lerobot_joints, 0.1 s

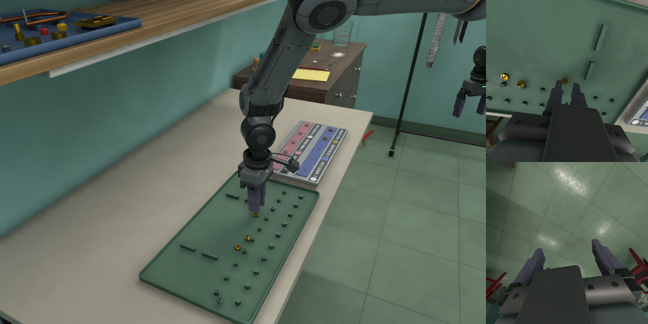R joints 17 1 3 84 -1 -101 -2, 527 -268 76, 0 0 -100, 0 -100 0, 94. L joints 4 94 -59 91 -34 4 141, 219 634 44, 1 0 -100, 77 -64 1, 21. Torso joints 510. Base. Camera -503 835 627, 83 -19 -52, -23 -97 -1
{"right_j1.pos": 16.6, "right_j2.pos": 0.6, "right_j3.pos": 2.9, "right_j4.pos": 84.3, "right_j5.pos": -1.3, "right_j6.pos": -100.9, "right_j7.pos": -1.7, "right_grip.pos": 100, "left_j1.pos": 3.7, "left_j2.pos": 94.1, "left_j3.pos": -59.0, "left_j4.pos": 91.0, "left_j5.pos": -34.3, "left_j6.pos": 3.5, "left_j7.pos": 140.7, "left_grip.pos": 22, "t1.pos": 510.0, "forward.pos": 0.0, "left.pos": 0.0, "turn_left.pos": 0.0}

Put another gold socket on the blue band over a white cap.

{"right_j1.pos": 16.6, "right_j2.pos": 0.6, "right_j3.pos": 2.9, "right_j4.pos": 84.3, "right_j5.pos": -1.3, "right_j6.pos": -100.9, "right_j7.pos": -1.6, "right_grip.pos": 100, "left_j1.pos": 3.5, "left_j2.pos": 94.0, "left_j3.pos": -59.2, "left_j4.pos": 90.5, "left_j5.pos": -34.0, "left_j6.pos": 3.6, "left_j7.pos": 140.5, "left_grip.pos": 26, "t1.pos": 510.0, "forward.pos": 0.0, "left.pos": 0.0, "turn_left.pos": 0.0}
